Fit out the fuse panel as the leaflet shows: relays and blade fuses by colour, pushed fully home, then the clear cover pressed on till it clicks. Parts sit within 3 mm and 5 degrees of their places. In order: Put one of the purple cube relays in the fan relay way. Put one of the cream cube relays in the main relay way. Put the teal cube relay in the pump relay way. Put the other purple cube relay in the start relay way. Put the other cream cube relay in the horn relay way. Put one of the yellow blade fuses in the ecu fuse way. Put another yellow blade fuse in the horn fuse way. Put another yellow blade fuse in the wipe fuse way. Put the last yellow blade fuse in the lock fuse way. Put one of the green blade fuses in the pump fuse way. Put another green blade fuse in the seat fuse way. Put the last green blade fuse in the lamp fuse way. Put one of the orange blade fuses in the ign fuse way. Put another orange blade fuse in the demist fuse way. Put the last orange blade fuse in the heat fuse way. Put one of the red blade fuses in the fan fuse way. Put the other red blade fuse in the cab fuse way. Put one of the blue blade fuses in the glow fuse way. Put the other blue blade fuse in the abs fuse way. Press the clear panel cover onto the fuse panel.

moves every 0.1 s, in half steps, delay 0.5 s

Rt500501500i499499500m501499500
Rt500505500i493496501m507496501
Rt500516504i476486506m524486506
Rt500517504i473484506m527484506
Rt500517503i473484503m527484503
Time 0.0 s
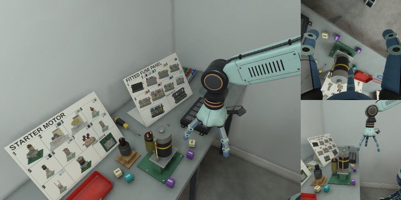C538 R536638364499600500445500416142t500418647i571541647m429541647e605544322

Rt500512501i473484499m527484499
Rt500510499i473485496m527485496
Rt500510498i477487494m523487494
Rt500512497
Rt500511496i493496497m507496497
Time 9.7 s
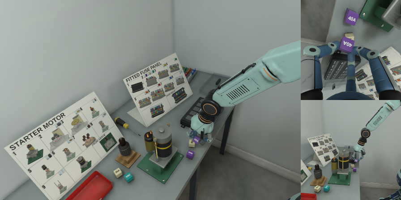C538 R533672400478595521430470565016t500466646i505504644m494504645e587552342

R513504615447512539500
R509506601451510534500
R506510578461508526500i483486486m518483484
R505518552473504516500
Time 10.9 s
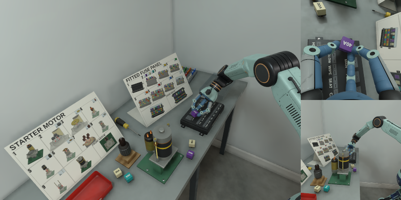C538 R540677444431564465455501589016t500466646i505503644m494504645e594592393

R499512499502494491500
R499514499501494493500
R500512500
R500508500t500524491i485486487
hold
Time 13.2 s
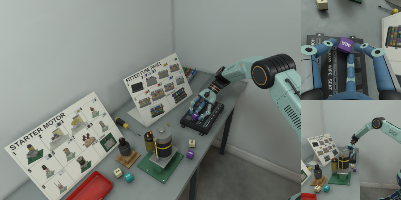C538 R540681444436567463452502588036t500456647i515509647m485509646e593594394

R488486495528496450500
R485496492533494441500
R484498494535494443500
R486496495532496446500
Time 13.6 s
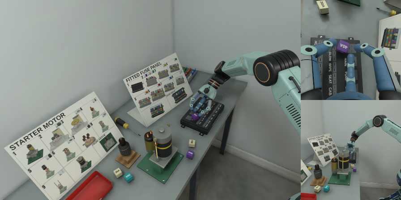C538 R539671444441573466451501587036t500456647i515509647m485509646e592587389

R488500495526496456500
R491506498518496471500
R496514499509498484500
R499510499504500493500
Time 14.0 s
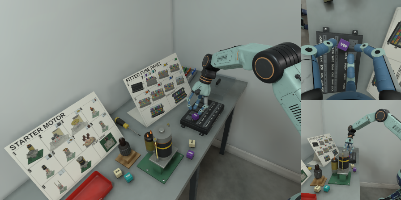C538 R537670443476596486449500586036t500456647i515509647m485509646e583577377

R500504500
hold
hold
R504516498500502500500
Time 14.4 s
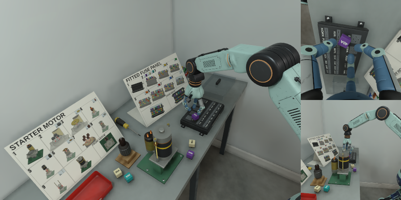C538 R536671442499600500447500585036t500456647i515509647m485509646e576576373

R505532497500504500500
R504536498
R501532499
R500518500
hold
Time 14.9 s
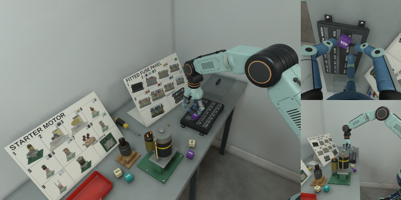C538 R536672443500600500447500585036t500456647i515509647m485509646e576577373

R500500500
hold
Rt500505500i496497500m504498500
hold
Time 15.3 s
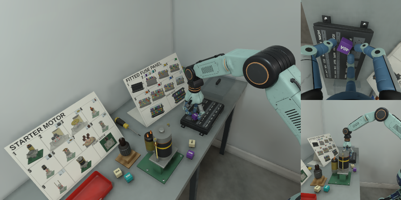C538 R537679442500600500449500586036t500456647i515509647m485509646e575579374

Rt500506500i495497500m504498500
Rt500506500i495497500m504497500
Rt500506500i495498500m504497500
Rt500506500i495497500m504497500
R500498500t500502499i498499499m501499499
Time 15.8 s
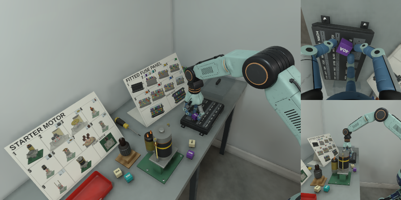C538 R537680442500600500449500586030t500460647i513507647m487507647e575579374

R500486500t500516494i483489487m517490488
R497474503500496500500t500530486i469481470m531482471
R488462508500482500500t500539479i463476457m537478459
R474460514500466500500i465477460
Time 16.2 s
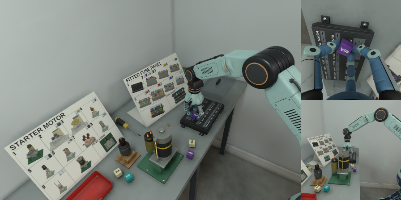C538 R537680442500600500448500586021t500464647i508506648m491505647e575579374

R463484518500454500500t500537481i464477460m535478461
R462514519500450500500
R475530513500466500500
R490530505
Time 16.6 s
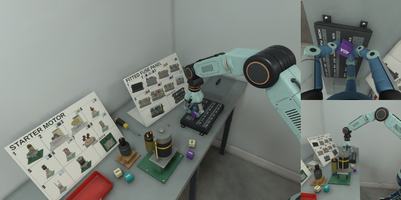C538 R536674443500600500444500583015t500467646i505505645m495504644e576578374

R499518501500498500500
hold
R500500500
hold
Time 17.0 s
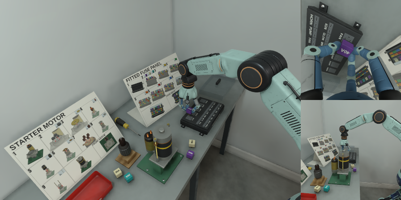C538 R529675446500600500421500561015t500468645i504505645m495505644e572584377

hold
R501504496501496501500
R502510494503494500500
R502512494501496499500
R501512499
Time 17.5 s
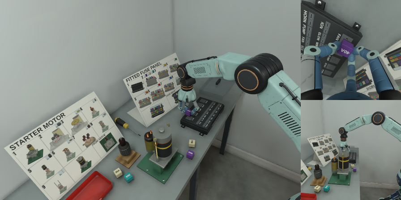C538 R529677446500600500420500560015t500468645i504505645m495505644e571585377

R500510500
R500508500
hold
hold
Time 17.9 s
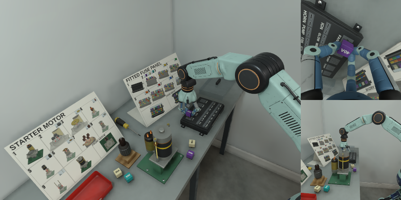C538 R529679446500600501418499558015t500468645i504505645m495505644e571584377

R500510500
R500518500
R500524500i465477460
R500526500
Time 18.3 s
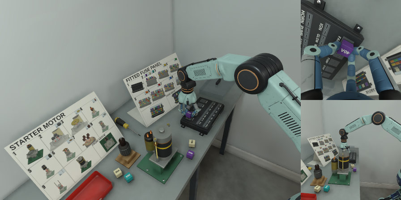C538 R529681446500600501418500558015t500468645i504505645m495505644e571585377

R500528500
R500530500
hold
hold
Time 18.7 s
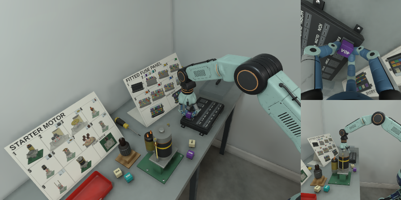C538 R529682446500600501418500558015t500468645i504505645m495505644e571586377

R500510500
R500498500
R500496500
hold
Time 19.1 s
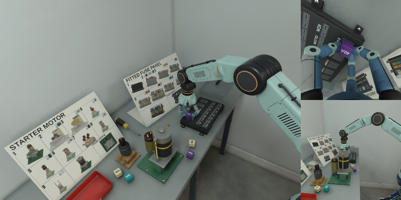C538 R529683446501600502418500558015t500468645i504505645m495505644e571586378

hold
Rt500497499i493493493m506494495
Rt500478499i511503502m490503502
Rt500475498
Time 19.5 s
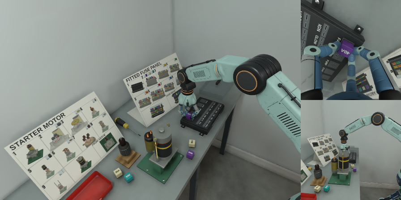C538 R529683446501600501418500558015t500468645i504506645m495505644e571586377

Rt500477498
Rt500501501i510504502m494503502
Rt500512502i503501501m498501501
Rt500514502
Ri498499500
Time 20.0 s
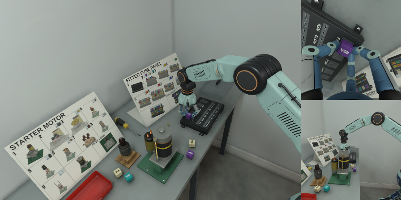C538 R529683446500600501418499558026t500457645i508506645m492506645e571586377

Rt500503501
hold
hold
R500482500
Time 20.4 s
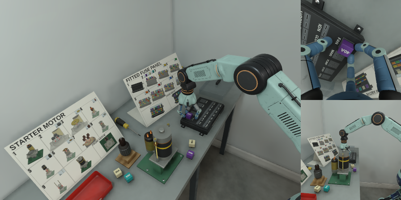C538 R529683446500600501418500558041t500452645i517510647m484509647e571586377

R499460499
R488428492
R473404482501502501500
R447406464503504503500
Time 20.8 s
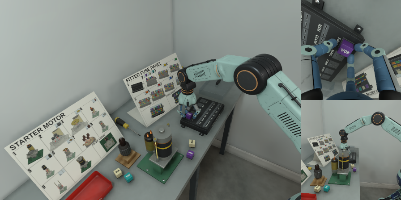C538 R529683446500600501418500558036t500457646i515509647m484509647e571586377

R423428448503506503500
R404448436503508503500
R400464432504510504500
R397468430504510504500
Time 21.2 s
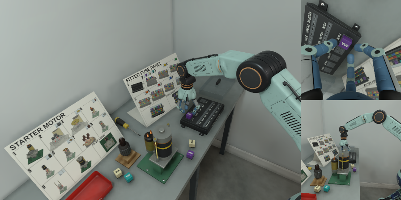C538 R526668444500600502419499558036t500457647i515509647m484509647e572580373

R395470428504508504500
R397472430503508505500
R395472428505510507500
R397470430505510507500
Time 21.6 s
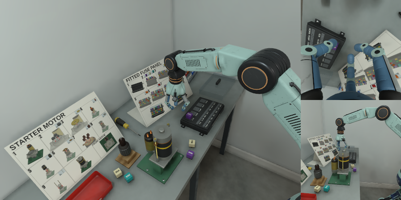C538 R507655430498600505422495563036t500457647i515509647m484509647e566576365

R398472428503508505500
R405484421503508505500
R411498410505510507500
R426518400505510507500
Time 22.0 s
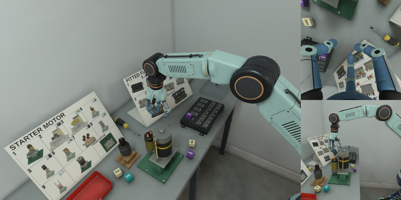C538 R485649414495599509427490568036t500457647i515509647m484509647e557579357

R440534396505508507500
R446546398505508507500
R443556407503508505500
R431566439503508505500
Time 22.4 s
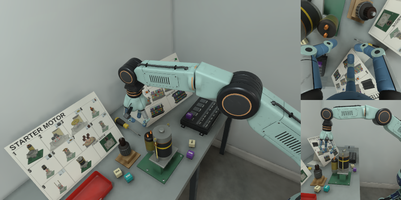C538 R464645396492599512433485573036t500457647i515509647m484509647e547586350

R423578472503508505500
R446596489
R477604499
R496582502
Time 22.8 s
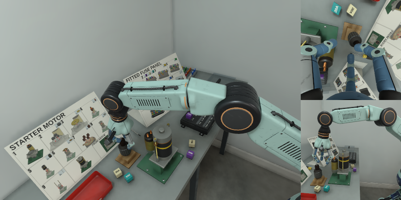C538 R451654374488598516439480576036t500457647i515509647m484509647e541588339

R501552501
R500524500
R500508500
hold
